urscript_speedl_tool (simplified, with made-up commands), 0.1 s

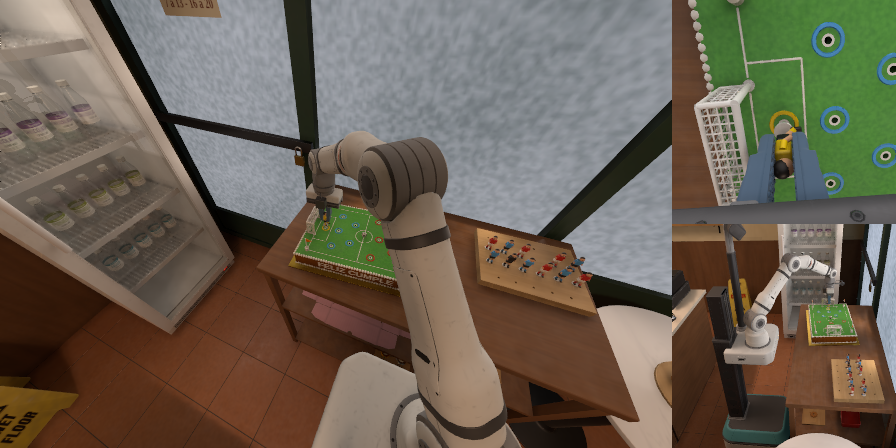R -37 561 567, 0 100 0, 96 0 -29, 12. Base. Camera 679, 0 72 69, 100 0 0

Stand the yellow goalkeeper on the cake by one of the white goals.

speedl(in_tool([0.000, 0.000, 0.046, 0.00, 0.00, 0.00]), a=5)
rq_move(232)
set_base([0.000, 0.000, 0.00])
